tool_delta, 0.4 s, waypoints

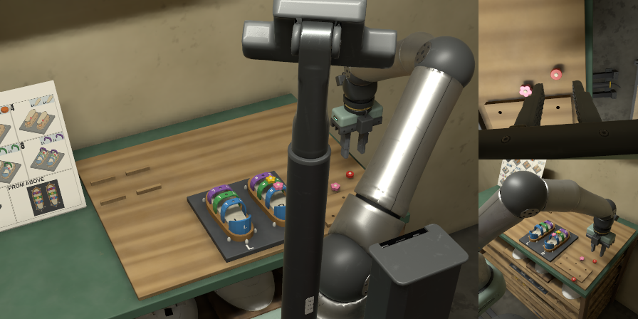R 263 1048 1413, 0 100 0, 91 0 41, 34. Base. Camera 1141, 0 61 80, 100 1 0

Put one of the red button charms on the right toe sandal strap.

R492495504498506505500
